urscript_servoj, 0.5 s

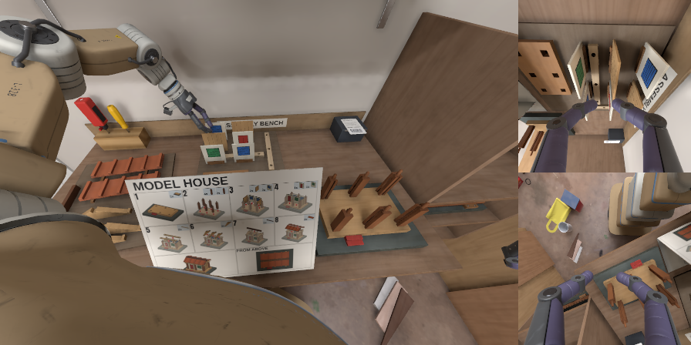R joints 145 45 -112 126 -84 41 76, 293 -293 288, -1 0 -100, 1 100 0, 34, tips 0 -25 146, 0 26 147. L joints 110 49 -129 56 -53 45 -38, 514 442 155, 25 -41 -88, 84 54 -1, 21, tips 0 19 146, 0 -18 146. Torso joints 535. Base. Head 25 50. Camera 89 34 550, 58 27 -77, 42 -91 0
servoj([2.5311, 0.7804, -1.9471, 2.1973, -1.4610, 0.7147, 1.3351]) # right
rq_move(186) # right
set_thumb([0.000, -0.025, 0.146]) # right
set_index([0.000, 0.026, 0.147]) # right
servoj([1.9259, 0.8570, -2.2513, 0.9701, -0.9312, 0.7873, -0.6717]) # left
rq_move(212) # left
set_thumb([0.000, 0.019, 0.146]) # left
set_index([0.000, -0.018, 0.146]) # left
set_torso([0.535])
set_base([0.000, 0.000, 0.0000])
set_head([0.4354, 0.8731])

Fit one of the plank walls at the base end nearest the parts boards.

servoj([2.5318, 0.7813, -1.9465, 2.1989, -1.4612, 0.7163, 1.3360]) # right
set_thumb([0.000, -0.026, 0.146]) # right
set_index([0.000, 0.025, 0.147]) # right
servoj([1.8005, 0.7439, -2.3278, 0.7048, -0.8171, 0.9816, -0.7337]) # left
set_index([0.000, -0.019, 0.146]) # left
set_head([0.4326, 0.8731])
